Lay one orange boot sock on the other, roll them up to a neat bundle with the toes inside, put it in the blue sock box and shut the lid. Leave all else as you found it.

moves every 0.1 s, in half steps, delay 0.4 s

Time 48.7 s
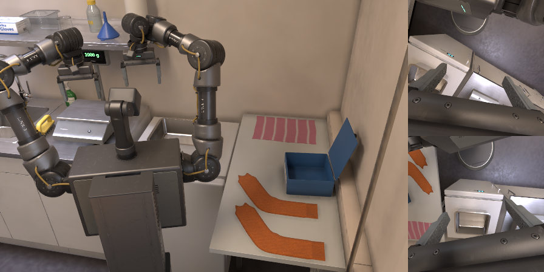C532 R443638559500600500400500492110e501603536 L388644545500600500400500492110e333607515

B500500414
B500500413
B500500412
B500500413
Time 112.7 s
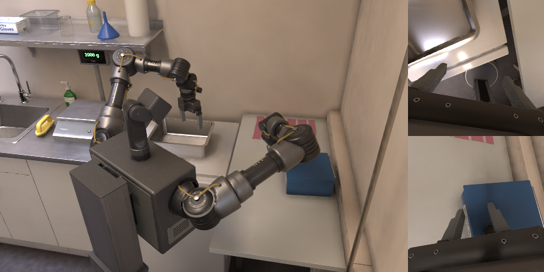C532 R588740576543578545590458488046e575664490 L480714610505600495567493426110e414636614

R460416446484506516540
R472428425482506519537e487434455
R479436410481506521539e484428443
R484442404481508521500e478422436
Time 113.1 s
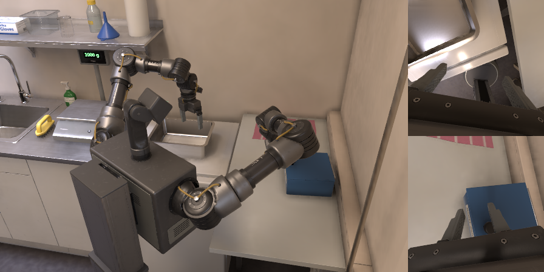C532 R584731576541580544591460488050e573659490 L480714610505600495567493426110e414636614

R482442407482508519500e476428440
R484462438486506513500e483456461
R492484473493502507500e491482484
hold
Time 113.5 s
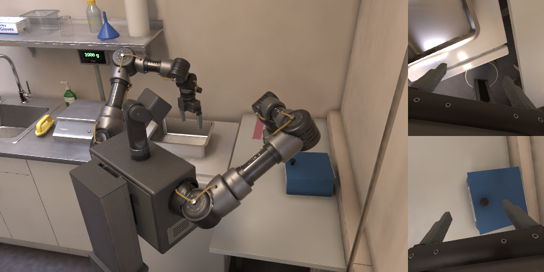C532 R578717561533589533595470488107e570646482 L480714610505600495567493426110e414636614

R503502502
hold
hold
hold
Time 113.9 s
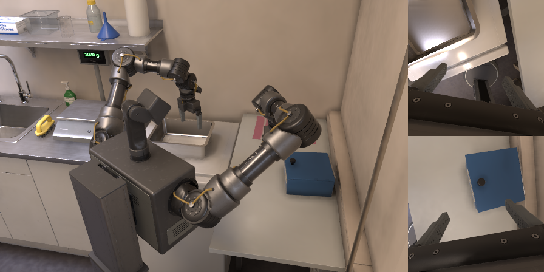C532 R575711551527593526596476487110e567637474 L479714610505600495567493426110e414636614

R499498497
hold
hold
hold
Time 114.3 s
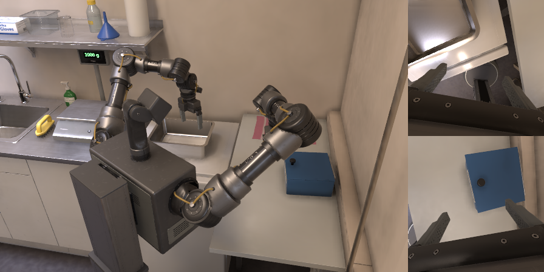C532 R576711551526593525596476487110e567637474 L480714610505600495567493426110e414636614

R498500499
hold
hold
hold
hold
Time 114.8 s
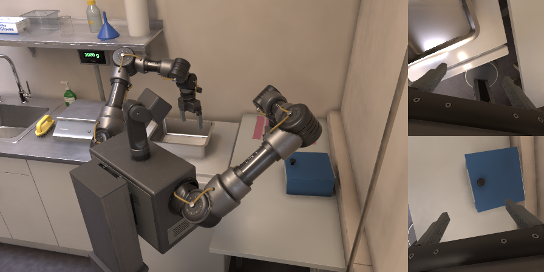C532 R576711551526593525596476487110e567637474 L480714610505600495567493426110e414636614

hold
hold
hold
hold
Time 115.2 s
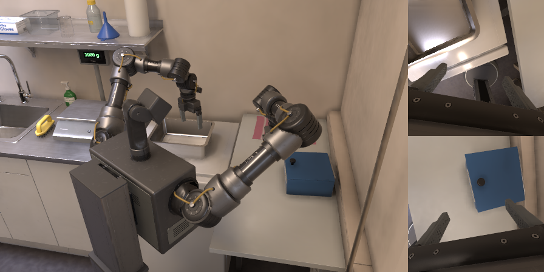C532 R576711551526593525596476487110e567637474 L480714610505600495567493426110e414636614

hold
hold
hold
hold
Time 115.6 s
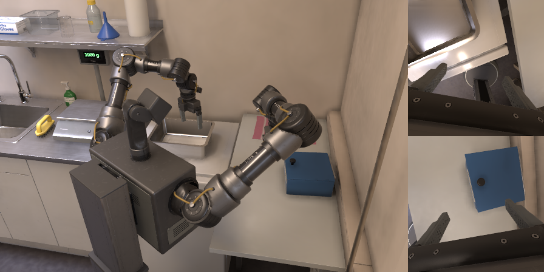C532 R576711551526593525596476487110e567637474 L480714610505600495567493426110e414636614

done
